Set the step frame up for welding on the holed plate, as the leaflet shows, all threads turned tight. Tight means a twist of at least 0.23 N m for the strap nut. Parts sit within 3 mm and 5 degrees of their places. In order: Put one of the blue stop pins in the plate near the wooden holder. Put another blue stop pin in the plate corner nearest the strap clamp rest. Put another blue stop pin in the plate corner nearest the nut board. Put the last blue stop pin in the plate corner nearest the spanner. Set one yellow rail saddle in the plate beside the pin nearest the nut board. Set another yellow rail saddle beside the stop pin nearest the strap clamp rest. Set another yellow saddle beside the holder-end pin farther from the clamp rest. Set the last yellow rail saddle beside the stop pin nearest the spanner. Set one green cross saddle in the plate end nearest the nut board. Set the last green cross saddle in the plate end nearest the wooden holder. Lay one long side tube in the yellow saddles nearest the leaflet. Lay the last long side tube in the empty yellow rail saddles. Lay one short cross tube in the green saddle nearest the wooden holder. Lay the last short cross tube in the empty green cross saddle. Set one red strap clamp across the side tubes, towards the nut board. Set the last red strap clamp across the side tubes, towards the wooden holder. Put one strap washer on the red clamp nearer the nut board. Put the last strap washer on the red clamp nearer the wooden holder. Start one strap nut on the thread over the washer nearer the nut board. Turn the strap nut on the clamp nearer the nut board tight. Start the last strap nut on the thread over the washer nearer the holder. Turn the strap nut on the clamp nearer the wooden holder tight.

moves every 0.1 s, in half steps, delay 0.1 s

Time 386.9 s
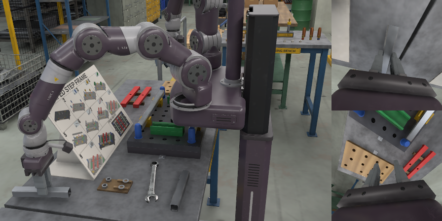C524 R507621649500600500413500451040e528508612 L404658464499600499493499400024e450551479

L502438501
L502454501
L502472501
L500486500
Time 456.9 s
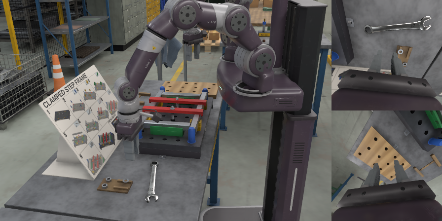C524 R531621668500600500424500435041e558508636 L467649489500600500472501404029e511540504

L483528460
L493528482496496502500
L499520494
L501510498499500502500
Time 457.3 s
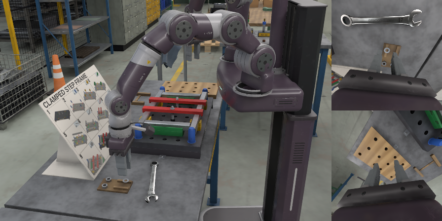C524 R531621668500600500424500435041e559508636 L463655479500600500478500402029e508549498

hold
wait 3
L502498501
hold
L503498502
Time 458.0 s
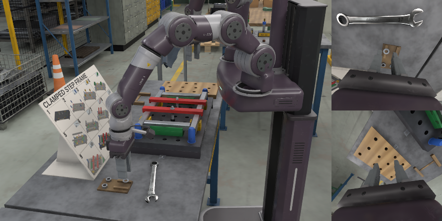C524 R531621668500600500424500435041e558508636 L463657479499600499478499402029e507549498

hold
L502498501
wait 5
L502504501
L500514500
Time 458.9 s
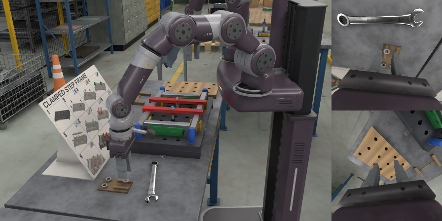C524 R531621668500600500424500435041e558508636 L463657479499600499478499402029e508549498

L500524500
L500528500
L502522501
L503514500
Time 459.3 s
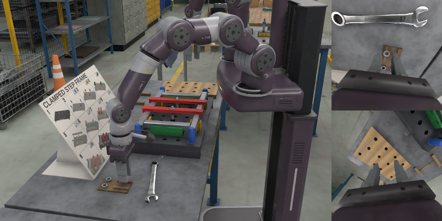C524 R531621668500600500424500435041e558508636 L463662479500600500478500402029e506553497

L503506500
hold
hold
L502498501500500500487
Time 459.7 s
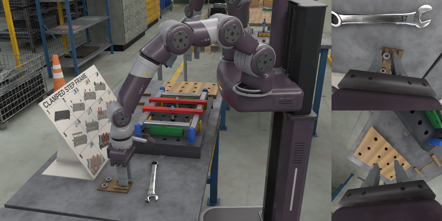C524 R531621668500600500424500435041e559508636 L463664479499600499478499402029e506555497

hold
hold
hold
L503494500500500500490
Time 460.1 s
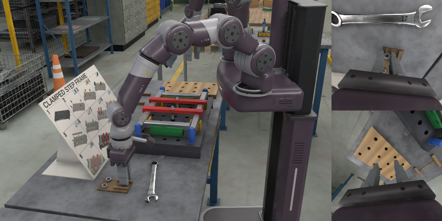C524 R531621668500600500424500435041e558508636 L463664479499600499478499402019e506555497

L503490500500500500490
L500478500500500500491
L500466500
L502458501
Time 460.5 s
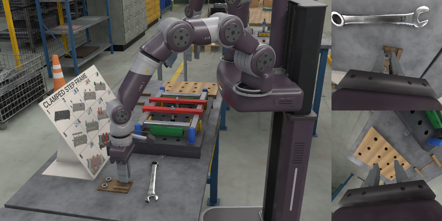C524 R531621668500600500424500435041e558508636 L463660479499600499478499402019e506553497

L502456501
L500462500
L501474498
L503486500
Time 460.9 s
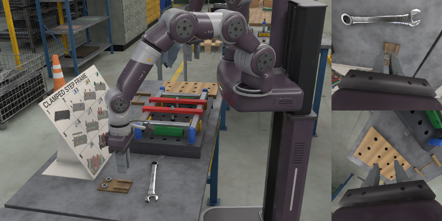C524 R531621668500600500424500435041e558508636 L463652479499600499478499402019e508547498

hold
hold
hold
L506496509
L513492520500502500500
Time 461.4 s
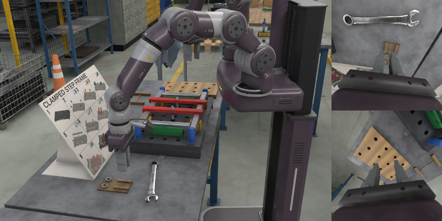C524 R531621668500600500424500435041e558508636 L463651479500600500478499402019e509546498

L522488534500506500500
L532484551500508500500
L540478570500510500500
L550476584501510498500
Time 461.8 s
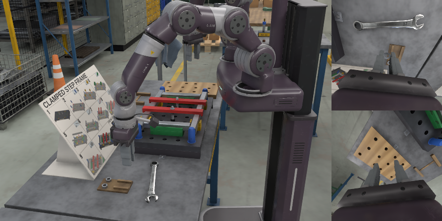C524 R531621668500600500424500435041e558508636 L467649486499600499474499403019e511541503

L553474589501512498500
L554472592503514500500
L555472593503514500500
L555474593501512498500
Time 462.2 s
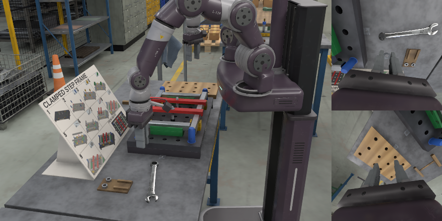C524 R531621668500600500424500435041e558508636 L477644505499600499466499406019e518531514

L555474593502512497500
L554474592502514497500
L556474592501514498500
L556474592503512500500
